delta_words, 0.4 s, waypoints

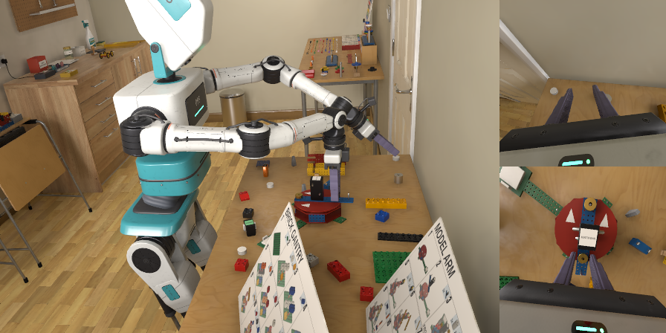R 202 735 1308, 0 100 1, 28 -1 96, 35. L 446 704 1547, 71 71 7, 9 0 -100, 49. Base. Camera 1607, -4 42 91, 99 10 0

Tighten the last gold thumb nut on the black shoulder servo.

R right 0 ccw 30 close 35 L right 0 B500500500
